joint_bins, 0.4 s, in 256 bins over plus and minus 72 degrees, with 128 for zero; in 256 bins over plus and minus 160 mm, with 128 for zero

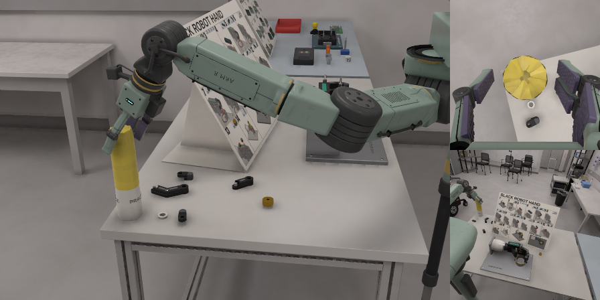R joints -60 96 69 68 89 82 5, 889 243 188, 48 -13 -87, -25 -97 0, 84. Torso joints 620. Base. Camera 512 1155 609, 15 -89 -43, -99 -16 -2

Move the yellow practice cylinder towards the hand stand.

129 127 129 127 129 126 128 179 128 128 128 128
